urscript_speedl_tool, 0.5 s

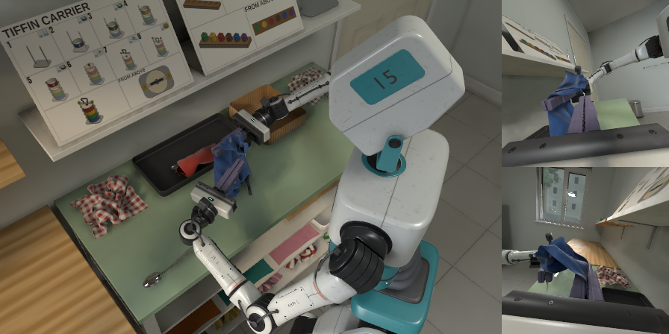R -100 965 948, -75 10 -66, -66 -1 75, 3. L -31 978 903, 51 -19 84, 86 7 -51, 2. Base. Camera 1942, 0 74 67, 100 0 0

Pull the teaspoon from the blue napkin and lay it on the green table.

speedl(in_tool([0.001, 0.011, 0.003, 0.00, 0.00, 0.00]), a=5) # right
rq_move(255) # right
speedl(in_tool([0.000, 0.000, 0.000, 0.00, 0.00, 0.00]), a=5) # left
rq_move(255) # left
set_base([0.000, 0.000, 0.000])
